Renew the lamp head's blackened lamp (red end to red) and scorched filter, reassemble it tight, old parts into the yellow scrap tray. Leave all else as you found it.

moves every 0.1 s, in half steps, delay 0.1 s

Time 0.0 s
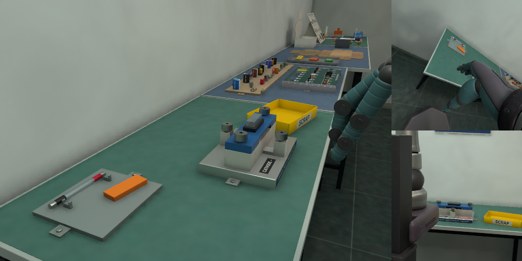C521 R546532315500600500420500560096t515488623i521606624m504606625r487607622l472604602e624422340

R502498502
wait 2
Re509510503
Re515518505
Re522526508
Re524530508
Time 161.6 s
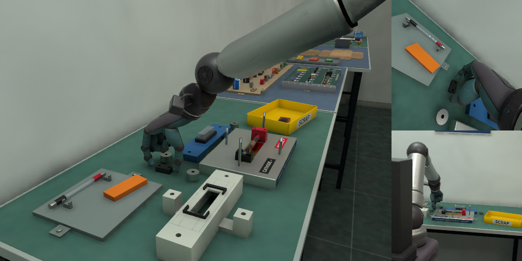C521 R481580410500600500410500543030t515515624i515578626m506544573r490541562l478539556e575486363

R547438524m500500501r500500502
R578434541r500500502l500500502
R601438553r500500502
R612444559r500500502
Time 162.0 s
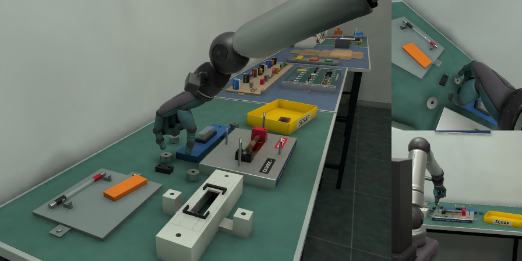C521 R492570416500600500410500543030t515516624i515578625m506544574r490541564l478539558e585478364

R616452558l501500501
R619458560
R619466562
R621474563
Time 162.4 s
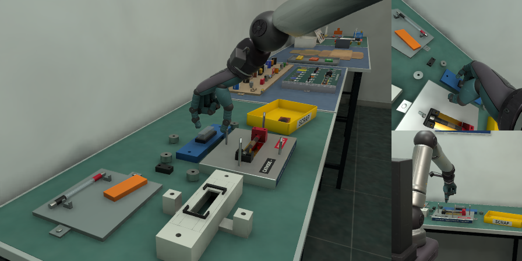C521 R513562426500600500410500543030t515516624i515578625m506544574r490541566l479539559e600471367

R621486563
R619500560
R605526552
R583548544e523504528
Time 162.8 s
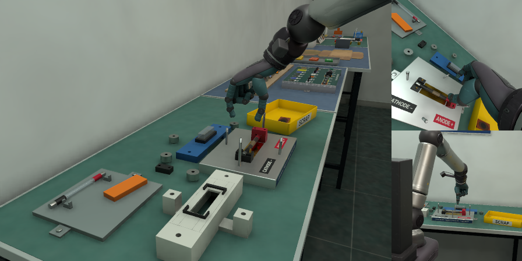C521 R531561436500600500410500543030t515516624i515578625m506544574r490541566l479539559e609468369

R552556527
R524548512
R508528501
hold
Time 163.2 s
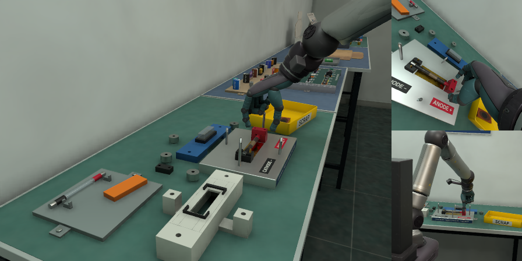C521 R539570440500600500410500543030t515516624i515578625m506544574r490541566l479539559e612470375

hold
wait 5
R500498500
hold
hold
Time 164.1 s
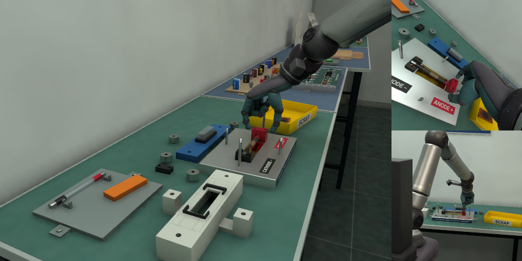C521 R539571440500600500410500543030t515516624i515578625m506544574r490541566l479539559e612470375

hold
R500504500t500505500i500495500
R498508500
R498508500t500505500i500495500
Rt500504500i500495500
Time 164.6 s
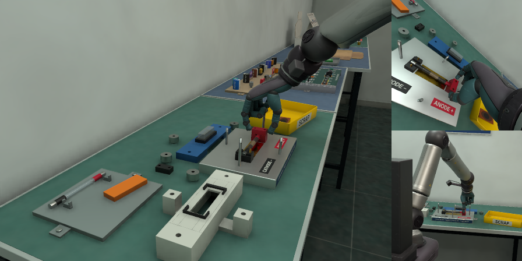C521 R539572441500600500410500543024t515520625i515574626m506544574r490541566l479539559e612470375

Rt500504500i500494500
Rt500499500i500494500
Ri500494500
Rt500508498i501492498
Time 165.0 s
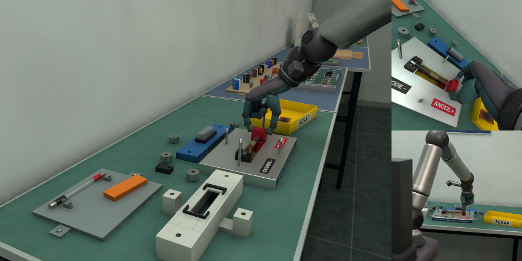C521 R539572441500600500410500543021t515520625i515569626m506544574r490541566l479539559e611470376

Rt502526493i504477492m500500498r500500498l500500498
Rt503534489i505469487m500500497r500500497
Rt502528492i503474491m500500497l501500497
Rt503534488i504469486m500500497r500500497
Rt504537486i506465484m500500497r500500497l501501498
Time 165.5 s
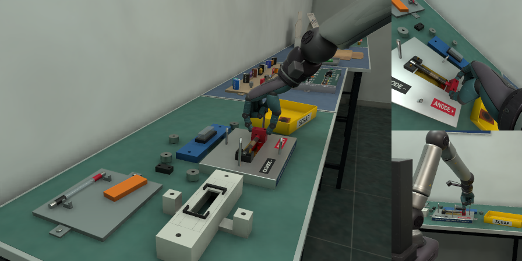C521 R539572440500600500410500543017t515523624i515567625m506544571r490540563l479539556e611470376

Rt503531490i505471489m500500497l500500498
R502494500t503522494i504479493m500500497r500500497l500500498
R502492500t502520495i502481494m500500497l500500498
R500490498t501525493i500476491m500500497r499501497l500501498
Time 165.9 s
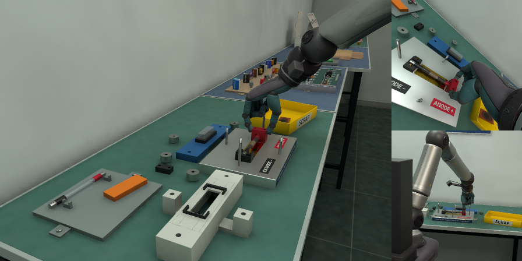C521 R539572441500600500410500544018t516523624i518568625m506544567r491540560l479539554e612470376

R500488498t502529490i503472489m500500497l500501498
R502486500t504534488i506468487
R502486500t505538485i507465484m500501498r500501498l500501499
R502484500t505541483i508462481l500501499
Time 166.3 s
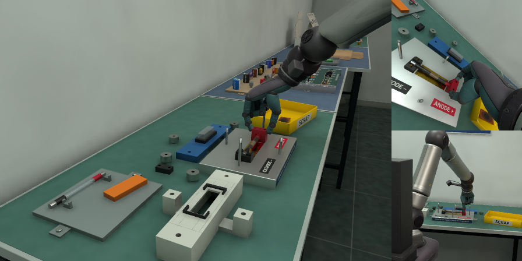C521 R539570441500600500410500543017t516523624i515567625m506544564r490541557l479541552e612470375

Rt503534487i506468486m500501498l500501499
R502496500t502526492i505475491m500501498r500501498l500501498
R502496500t501520495i503481494l500501499
R502494500r500502499
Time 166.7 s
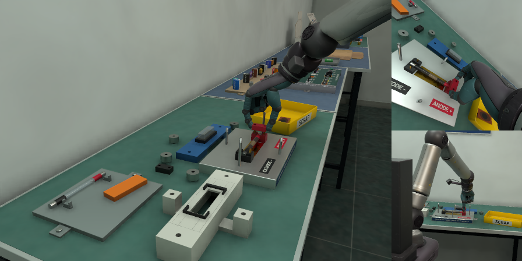C521 R539569441500600500410500543018t516523624i517568625m506545562r490542555l478542550e612469374

Rm500500501
R502496500
R502496498
hold
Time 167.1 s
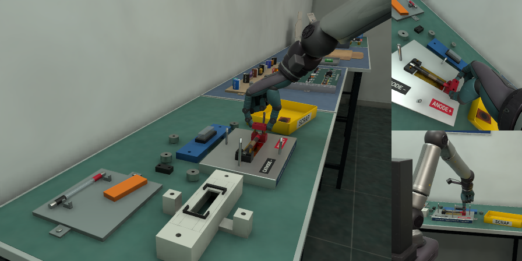C521 R539569441500600500410500543019t515522624i515567625m506545562r490544555l478542550e612469374

R502496498
R502498500
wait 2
R486480501t501518496i503484496r499500501
R467462500t501515496i502486496
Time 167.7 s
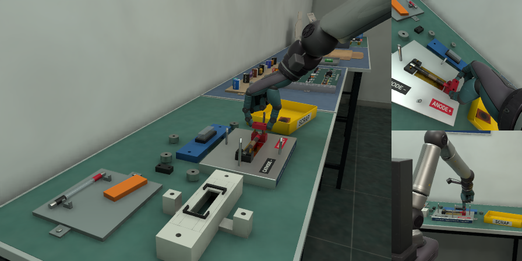C521 R538568441500600500410500543019t515522624i515567625m506545562r490544555l478542550e612469374

R431454500t501514497i502488497
R401460502t501512497i502488497
R378476502t501511498i502489497
R370488501i501490497
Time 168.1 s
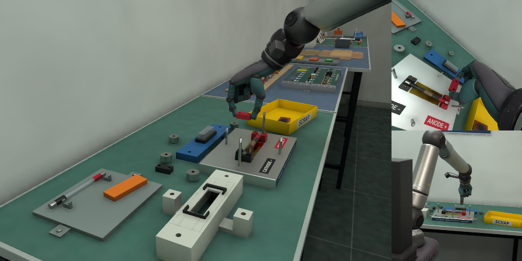C521 R523561441500600500410500543019t515522624i515568625m506545562r489544556l478542550e603472374

R370502501i501489497
R370512501t500510498i501491498
R372526503
R376538502t501512498i502489498
